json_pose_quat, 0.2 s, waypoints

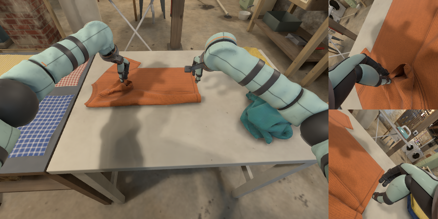R 677 -155 69, 9 0 -100, 100 1 9, 26, tips 13 20 104, 18 59 105, 4 59 106. L 721 134 28, -24 13 -96, -85 45 27, 0, tips 13 -34 105, 19 -43 106, 3 -43 106. Base. Head -3 35. Camera 221 -5 441, 63 -4 -78, -5 -100 1
{"right": {"position": [0.677, -0.155, 0.069], "rotation": [0.033, 0.704, 0.709, 0.030], "gripper": 0.026, "thumb": [0.013, 0.020, 0.104], "index": [0.018, 0.059, 0.105], "middle": [0.004, 0.059, 0.106]}, "left": {"position": [0.721, 0.134, 0.028], "rotation": [0.070, 0.512, -0.849, -0.116], "gripper": 0.000, "thumb": [0.013, -0.034, 0.105], "index": [0.019, -0.043, 0.106], "middle": [0.003, -0.043, 0.106]}, "base": [0.000, 0.000, 0.000], "head": [-0.052, 0.619]}

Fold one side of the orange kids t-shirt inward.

{"right": {"middle": [0.003, 0.059, 0.105]}, "left": {"position": [0.717, 0.136, 0.026], "rotation": [0.050, 0.514, -0.852, -0.085], "thumb": [0.014, -0.049, 0.100], "index": [0.017, -0.034, 0.102], "middle": [0.003, -0.038, 0.103]}}
